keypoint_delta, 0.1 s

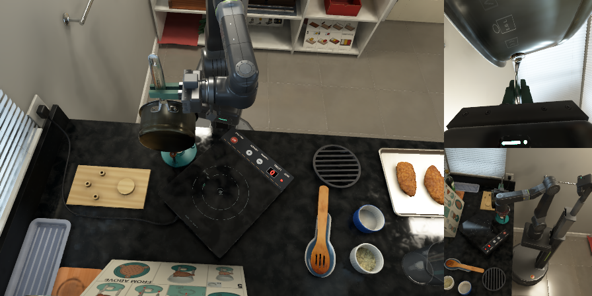R -156 597 473, -100 1 -1, 1 -12 -99, 11. Base. Camera 1010, 2 89 46, 100 -3 0

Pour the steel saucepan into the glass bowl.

R499500518500500491499499512 B500500500
